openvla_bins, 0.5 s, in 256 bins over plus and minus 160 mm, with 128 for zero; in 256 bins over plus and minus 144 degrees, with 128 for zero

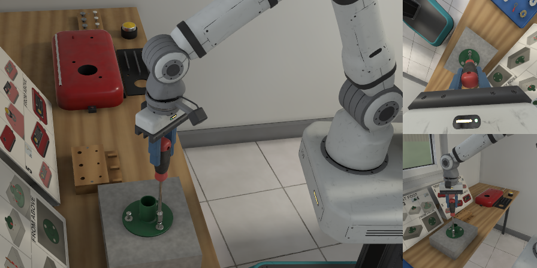R -79 41 1183, -7 78 62, -61 46 -64, 31. Base. Camera 1065, 7 -78 -63

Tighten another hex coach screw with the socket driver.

127 135 133 129 118 120 0 128 128 128
